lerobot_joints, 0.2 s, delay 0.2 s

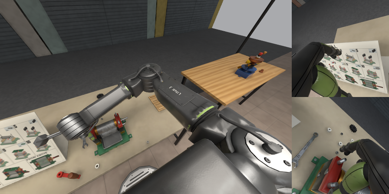R joints 88 0 -100 102 -130 90 -75, 416 107 952, -1 -1 -100, 100 2 -1, 96, tips 15 -10 124, 23 105 125, 7 105 126, -10 40 66, -22 39 59. L joints 113 71 -87 126 -107 104 -98, 413 337 1152, 0 0 -100, -83 -56 0, 96, tips 15 10 123, 24 -103 125, 6 -104 125, -10 -40 66, -21 -40 59. Torso joints 454. Base. Head -28 47. Camera 93 -34 1423, 60 -32 -73, -47 -88 0
{"right_j1.pos": 88.1, "right_j2.pos": -0.5, "right_j3.pos": -100.1, "right_j4.pos": 102.1, "right_j5.pos": -129.8, "right_j6.pos": 89.6, "right_j7.pos": -75.2, "right_grip.pos": 100, "right_thumb_x.pos": 15.2, "right_thumb_y.pos": -10.5, "right_thumb_z.pos": 123.6, "right_index_x.pos": 23.5, "right_index_y.pos": 104.5, "right_index_z.pos": 124.7, "right_middle_x.pos": 6.5, "right_middle_y.pos": 104.6, "right_middle_z.pos": 125.6, "right_ring_x.pos": -9.6, "right_ring_y.pos": 40.4, "right_ring_z.pos": 66.0, "right_little_x.pos": -21.6, "right_little_y.pos": 39.3, "right_little_z.pos": 59.1, "left_j1.pos": 113.4, "left_j2.pos": 71.4, "left_j3.pos": -86.6, "left_j4.pos": 125.8, "left_j5.pos": -107.1, "left_j6.pos": 103.7, "left_j7.pos": -98.5, "left_grip.pos": 100, "left_thumb_x.pos": 15.0, "left_thumb_y.pos": 10.4, "left_thumb_z.pos": 123.2, "left_index_x.pos": 23.9, "left_index_y.pos": -103.2, "left_index_z.pos": 125.2, "left_middle_x.pos": 6.0, "left_middle_y.pos": -104.3, "left_middle_z.pos": 125.4, "left_ring_x.pos": -9.8, "left_ring_y.pos": -40.0, "left_ring_z.pos": 65.6, "left_little_x.pos": -21.1, "left_little_y.pos": -39.5, "left_little_z.pos": 59.2, "t1.pos": 454.1, "forward.pos": 0.0, "left.pos": 0.0, "turn_left.pos": 0.0, "pan.pos": -28.0, "tilt.pos": 47.0}

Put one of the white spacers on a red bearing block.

{"right_j1.pos": 90.2, "right_j2.pos": 7.3, "right_j3.pos": -99.7, "right_j4.pos": 92.9, "right_j5.pos": -127.6, "right_j6.pos": 71.1, "right_j7.pos": -99.0, "right_grip.pos": 98, "right_thumb_x.pos": 14.6, "right_thumb_y.pos": -6.4, "right_thumb_z.pos": 124.2, "right_index_x.pos": 23.5, "right_index_y.pos": 98.5, "right_index_z.pos": 125.7, "right_middle_x.pos": 6.5, "right_middle_y.pos": 99.7, "right_middle_z.pos": 125.6, "right_ring_x.pos": -9.6, "right_ring_y.pos": 40.0, "right_ring_z.pos": 65.6, "right_little_x.pos": -21.4, "right_little_y.pos": 39.3, "right_little_z.pos": 59.1, "left_j1.pos": 113.3, "left_j2.pos": 71.4, "left_j3.pos": -86.6, "left_j4.pos": 125.8, "left_j5.pos": -107.2, "left_j6.pos": 103.7, "left_j7.pos": -98.5, "left_grip.pos": 100, "left_thumb_x.pos": 15.0, "left_thumb_y.pos": 10.4, "left_thumb_z.pos": 123.2, "left_index_x.pos": 23.1, "left_index_y.pos": -104.3, "left_index_z.pos": 124.4, "left_middle_x.pos": 5.9, "left_middle_y.pos": -105.1, "left_middle_z.pos": 125.2, "left_ring_x.pos": -9.9, "left_ring_y.pos": -40.2, "left_ring_z.pos": 65.4, "left_little_x.pos": -20.8, "left_little_y.pos": -39.5, "left_little_z.pos": 59.2, "t1.pos": 454.1, "forward.pos": -0.1, "left.pos": 0.1, "turn_left.pos": 0.0, "pan.pos": -28.0, "tilt.pos": 47.0}
